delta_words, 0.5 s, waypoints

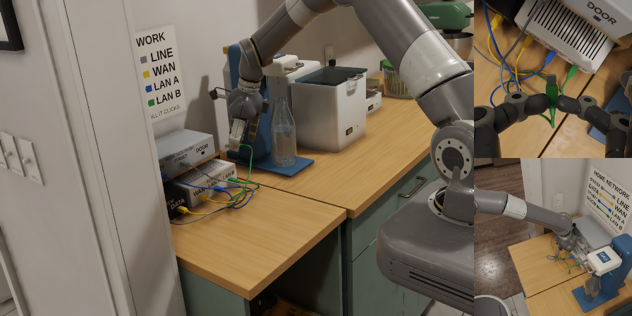R -54 498 1291, -28 95 9, 20 -4 98, 9, tips 0 -18 158, 30 95 176, 0 14 160, -30 94 176. Base. Camera 662, -4 38 92, 99 10 0

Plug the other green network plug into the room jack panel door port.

R left 30 down 20 away 30 cw 22 close 9t500511494i500500500m500482490r500500500 B500500500
